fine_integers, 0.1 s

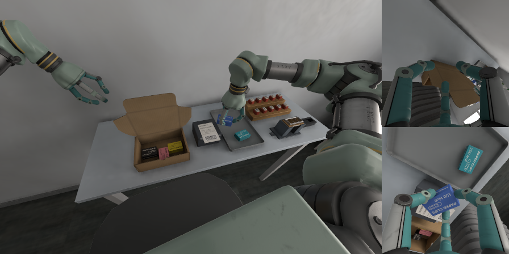R 435 -337 132, 1 0 -100, -99 13 -1, 45, tips 0 -31 146, 24 14 145, -27 17 146. L 639 161 239, 0 -45 -89, 83 -49 25, 50, tips 0 33 147, 29 -16 147, -28 -16 147. Base. Head -20 48. Camera 100 -29 547, 62 -23 -75, -35 -94 0
43464,-33655,13167,-20675,23574,-65,4471,0,-3078,14645,2411,1420,14550,-2748,1699,14647,63927,16145,23920,23893,12826,-3045,4976,0,3295,14680,2852,-1640,14665,-2841,-1639,14664,0,0,0,-3563,8366

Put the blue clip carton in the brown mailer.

42514,-27296,13828,-18126,25655,65,2970,0,-2173,14385,1776,1032,14295,-1845,703,14247,63963,16160,23897,23894,12826,-3049,5019,0,3312,14712,2883,-1651,14673,-2870,-1658,14672,4,-6,-1,-3560,8367
